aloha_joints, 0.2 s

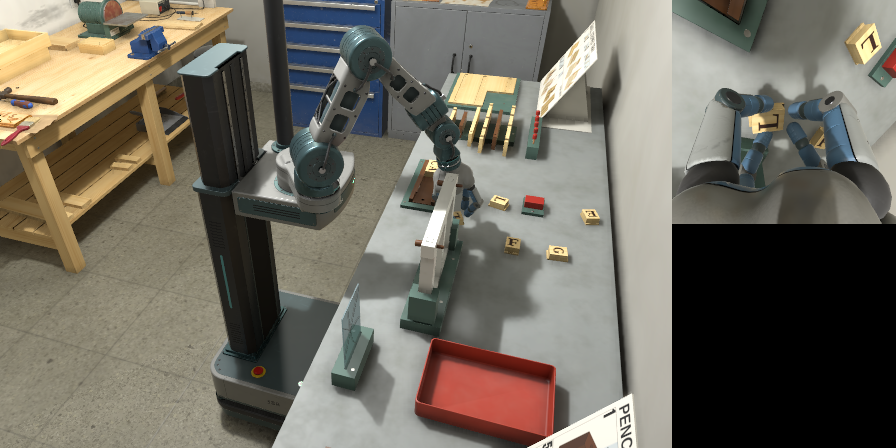R joints 53 -87 19 126 2 18 49, 489 73 862, 25 13 -96, 93 -30 21, 31, tips 0 -32 157, 21 0 153, 0 18 153, -38 0 158. Torso joints 579. Base. Camera 608 -1211 1758, -28 75 -60, 94 33 -3
[0.926, -1.510, 0.335, 2.196, 0.030, 0.320, 0.861, 0.19, 0.000, -0.032, 0.157, 0.021, 0.000, 0.153, 0.000, 0.018, 0.153, -0.038, 0.000, 0.158, 0.579, 0.000, 0.000, 0.000]

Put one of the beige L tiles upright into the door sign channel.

[0.922, -1.479, 0.300, 2.175, -0.070, 0.407, 0.578, 0.10, 0.000, -0.023, 0.154, 0.020, 0.000, 0.153, 0.000, 0.018, 0.152, -0.022, 0.000, 0.153, 0.579, 0.000, 0.000, 0.000]
